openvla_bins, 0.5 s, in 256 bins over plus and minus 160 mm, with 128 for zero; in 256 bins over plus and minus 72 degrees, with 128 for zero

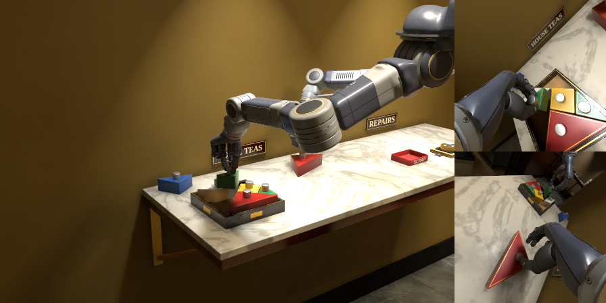R 269 -33 1714, 1 95 31, -63 25 -73, 37, tips 15 21 125, 23 73 125, 7 73 126, -10 41 66, -22 40 59. L 11 48 1418, 1 95 31, 39 28 -88, 16, tips 15 -29 124, 24 -59 125, 6 -61 125, -11 -43 56, -22 -42 51. Base. Camera 615, -1 -95 -31

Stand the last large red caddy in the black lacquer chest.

132 135 137 127 126 127 98 128 128 128 128 128 128 128 128 128 128 128 128 128 128 128 128 128 128 128 128 128 3 128 128 128 128 128 128 128 128 128 128 128 128 128 128 128 128 128 128
